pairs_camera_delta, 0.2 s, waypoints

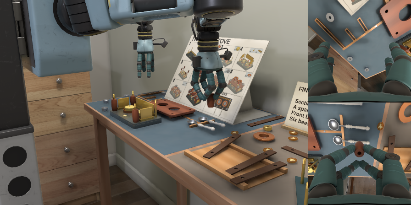R 159 -21 956, 4 96 27, 55 21 -81, 13, tips 19 -15 130, 19 14 130, -19 5 128, -19 -6 128. L -32 -128 1325, 3 96 27, -11 27 -96, 112, tips 19 66 131, 19 -66 131, -19 -66 131, -19 66 131. Base. Camera 1179, -3 -96 -27

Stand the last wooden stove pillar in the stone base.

R: position x=-57 y=-19 z=+28 rotation rx=-0.6 ry=-21.3 rz=-5.4 grip=-13 thumb thumb_x=+0 thumb_y=+9 thumb_z=-4 index index_x=+0 index_y=-17 index_z=-8 middle middle_x=+0 middle_y=-11 middle_z=-6 ring ring_x=+0 ring_y=+11 ring_z=-6 | L: position x=+0 y=+0 z=+0 rotation rx=-0.1 ry=+0.0 rz=-0.1 thumb thumb_x=+0 thumb_y=-1 thumb_z=+0 index index_x=+0 index_y=+1 index_z=+0 middle middle_x=+0 middle_y=+1 middle_z=+0 ring ring_x=+0 ring_y=+0 ring_z=+0 | base forward=+0 left=+0 turn_left=+0.0
